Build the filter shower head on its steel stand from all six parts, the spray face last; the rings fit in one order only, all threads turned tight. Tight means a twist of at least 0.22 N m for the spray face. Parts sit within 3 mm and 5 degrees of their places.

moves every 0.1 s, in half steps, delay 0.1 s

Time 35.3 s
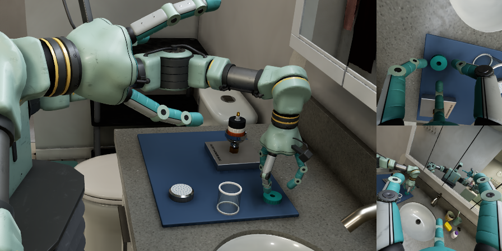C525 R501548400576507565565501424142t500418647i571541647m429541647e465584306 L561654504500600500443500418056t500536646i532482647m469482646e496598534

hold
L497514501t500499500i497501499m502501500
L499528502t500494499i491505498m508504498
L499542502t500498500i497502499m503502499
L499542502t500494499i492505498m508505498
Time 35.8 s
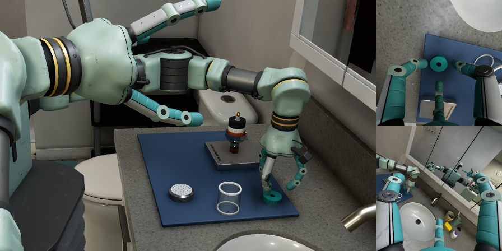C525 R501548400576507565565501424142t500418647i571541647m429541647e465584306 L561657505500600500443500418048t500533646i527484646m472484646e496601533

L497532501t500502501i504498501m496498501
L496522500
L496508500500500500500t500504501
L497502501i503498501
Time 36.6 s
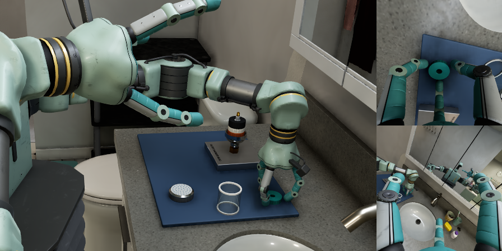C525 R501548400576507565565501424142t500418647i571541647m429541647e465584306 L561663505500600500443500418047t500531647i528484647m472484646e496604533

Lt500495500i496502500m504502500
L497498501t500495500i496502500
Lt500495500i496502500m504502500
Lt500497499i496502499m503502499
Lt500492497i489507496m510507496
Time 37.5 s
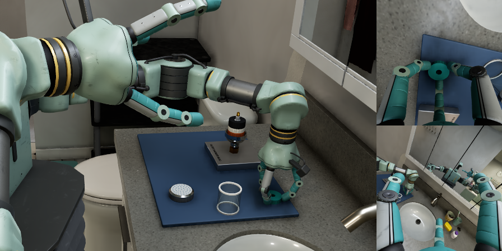C525 R501548400576507565565501424142t500418647i571541647m429541647e465584306 L561663505500600500443500418038t500526646i524487646m475486646e496604533

Lt500487495
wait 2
L495474504
L493448512
L483420537500498500500
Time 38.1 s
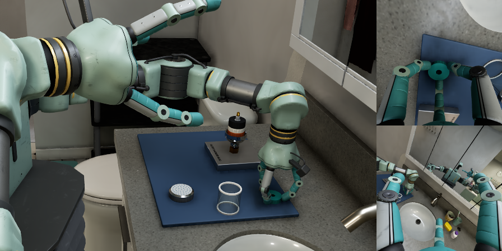C525 R501548400576507565565501424142t500418647i571541647m429541647e465584306 L561662505500600500443500418038t500526646i524487646m476486646e496602534

L472408560500496500500i481509492
L464404581500492500500
L461406591500490500500
L460410597500490500500
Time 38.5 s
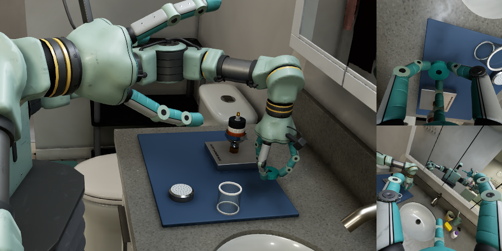C525 R501548400576507565565501424142t500418647i571541647m429541647e465584306 L557647515500600500445500416038t500526646i524486646m476486646e490592542

L458416600500490500500
L456422604499488502500
L454428607499488502500
L453440609500488500500
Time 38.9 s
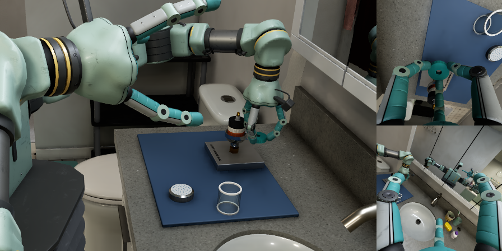C525 R501548400576507565565501424142t500418647i571541647m429541647e465584306 L550633533500600500451500413038t500526646i524486646m476486646e481585551

L454456607502488501500e454484536
L460478588502490501500e465496528
L471494566502492501500e477506519
L483500537
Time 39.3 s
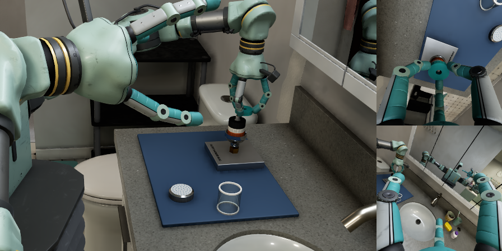C525 R501547400576507565565501424142t500418647i571541647m429541647e465584306 L542626550500600500457500410038t500526646i524486646m476486646e473583557

hold
hold
hold
hold
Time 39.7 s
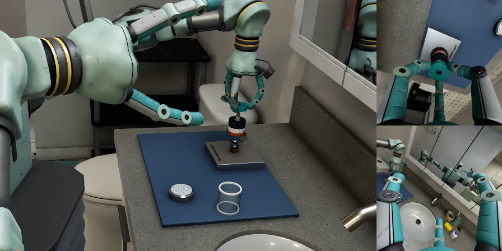C525 R501548400576507565565501424142t500418647i571541647m429541647e465584306 L541627553500600500458500409038t500526646i524486646m476486646e472583558

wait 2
L498504496i481508492
L499512495
L499522495
L498528496
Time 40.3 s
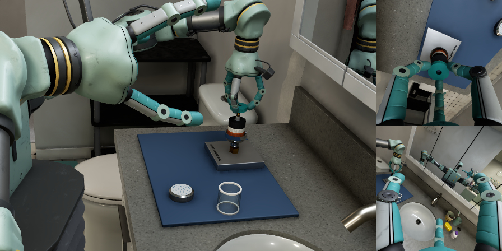C525 R501548400576507565565501424142t500418647i571541647m429541647e465584306 L541628553500600500458500409038t500526646i524486646m475486646e472584558

L497528498
L496526500
L498516499m520510491
hold
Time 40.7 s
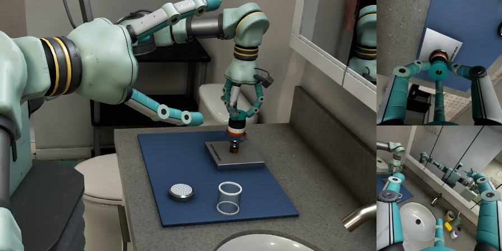C525 R501548400576507565565501424142t500418647i571541647m429541647e465584306 L541633553500600500458500409038t500526646i524486646m475486646e472587559

hold
hold
Lt500490497i486507495m515508494
Lt500497499i495502498m505503498
Lt500501500i501500500m499500500
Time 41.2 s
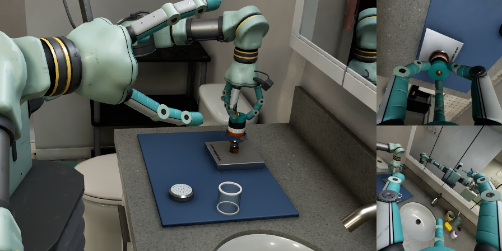C525 R501548400576507565565501424142t500418647i571541647m429541647e465584306 L541634553500600500458500409039t500526646i524486646m475486646e472587559

Lt500502500i502499500m498499500
Lt500502500i502499500m498499500
hold
L497494498t500503500i502498500m498498500
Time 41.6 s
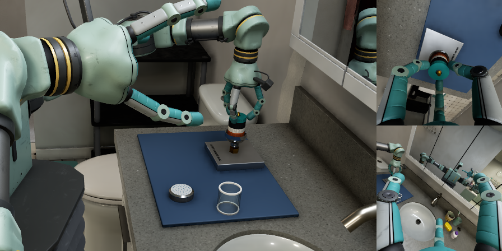C525 R501548400576507565565501424142t500418647i571541647m429541647e465584306 L541634553500600500458500409044t500529646i526485646m473485646e472587559

L496474491t500510500i508496500m493495500
L494454478t500510500i508496500
L490452441t500508500m494497500
L485466403
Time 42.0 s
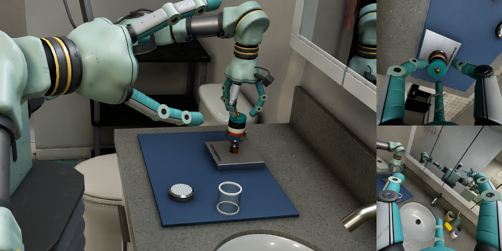C525 R501548400576507565565501424142t500418647i571541647m429541647e465584306 L541629550500600500458500409061t500538646i533481646m467480646e472585558

L482490376t500502500
L480508368
L479524365
L478532367
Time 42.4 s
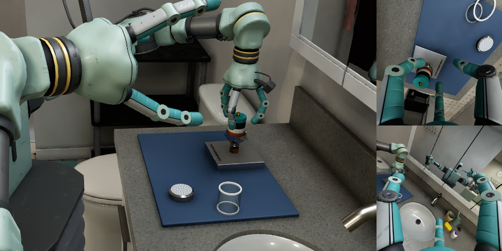C525 R501548400576507565565501424142t500418647i571541647m429541647e465584306 L538629528500600501458501409064t500540646i534480646m465480646e475586556

L479540370
L479544372e544540463
L482550376e547548458
L483552386e547548455
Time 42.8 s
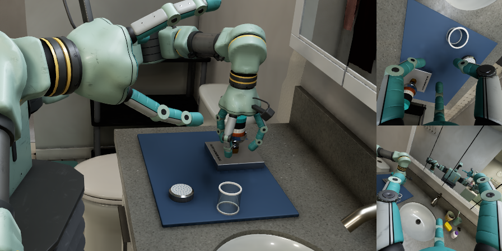C525 R501548400576507565565501424142t500418647i571541647m429541647e465584306 L535637506500600501458500409064t500540646i535480646m465480646e483591550

L486548409
L488538433
L493520464498500499500
L495508485
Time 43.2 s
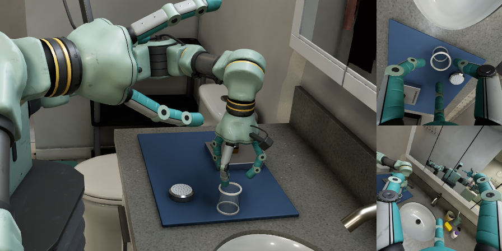C525 R501548400576507565565501424142t500418647i571541647m429541647e465584306 L534644492500600500458500409064t500540646i535480646m465480646e488597545

hold
L497498501
hold
hold
L497514501t500498500i497502500m503501500
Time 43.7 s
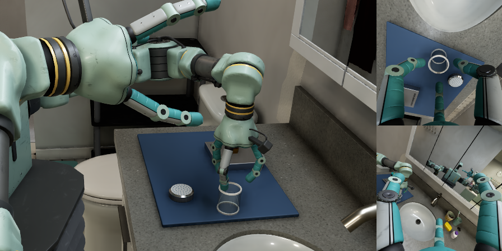C525 R501548400576507565565501424142t500418647i571541647m429541647e465584306 L534645492500600500458500409064t500540646i535480646m465480646e488597545

L499530502t500493499i492505499m508505499
L498542503t500497500i497502500m504502500
L499544502t500501500i501499500m499499500
L497534501
